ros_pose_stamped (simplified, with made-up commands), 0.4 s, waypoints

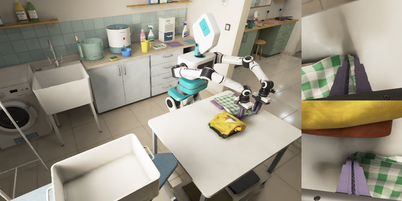R 566 -10 17, 3 12 -99, -97 25 0, 3. L 601 140 15, -2 -9 -100, 97 -24 0, 12. Base. Camera 1049 -1199 952, -68 46 -57, 57 82 -3
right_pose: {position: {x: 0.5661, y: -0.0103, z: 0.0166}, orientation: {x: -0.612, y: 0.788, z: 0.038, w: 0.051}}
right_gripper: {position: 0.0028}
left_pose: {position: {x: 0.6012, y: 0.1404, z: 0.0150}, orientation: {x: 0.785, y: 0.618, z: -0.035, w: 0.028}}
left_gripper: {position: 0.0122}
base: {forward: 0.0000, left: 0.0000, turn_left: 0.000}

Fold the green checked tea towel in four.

right_pose: {position: {x: 0.5603, y: -0.0091, z: 0.0482}, orientation: {x: -0.612, y: 0.788, z: 0.038, w: 0.049}}
right_gripper: {position: 0.0010}
left_pose: {position: {x: 0.5963, y: 0.1414, z: 0.0474}, orientation: {x: 0.785, y: 0.618, z: -0.035, w: 0.029}}
left_gripper: {position: 0.0067}
base: {forward: -0.0001, left: 0.0000, turn_left: 0.000}
